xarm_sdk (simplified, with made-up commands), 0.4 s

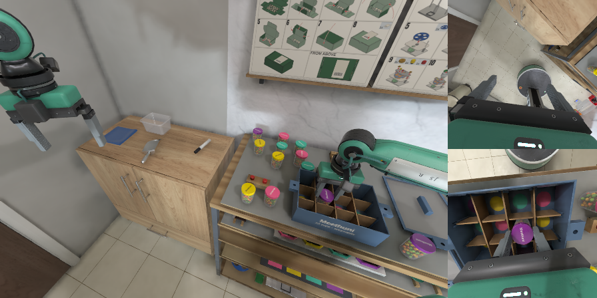R 449 -403 82, 0 0 -100, 40 92 0, 46. L 501 284 333, 0 0 -100, 0 -100 0, 110. Base. Camera 139 -12 577, 76 -10 -64, -14 -99 0
right.set_servo_cartesian([449.2, -403.0, 82.4, -179.8, 0.1, 156.5])
right.set_gripper_position(354)
left.set_servo_cartesian([500.6, 283.8, 333.4, 180.0, 0.1, 0.0])
left.set_gripper_position(850)
base.move(0.0, 0.0, 0.0)

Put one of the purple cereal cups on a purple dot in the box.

right.set_servo_cartesian([449.4, -402.5, 81.5, -179.8, 0.0, 157.0])
right.set_gripper_position(470)
left.set_servo_cartesian([500.9, 283.7, 333.2, 180.0, 0.1, 0.0])
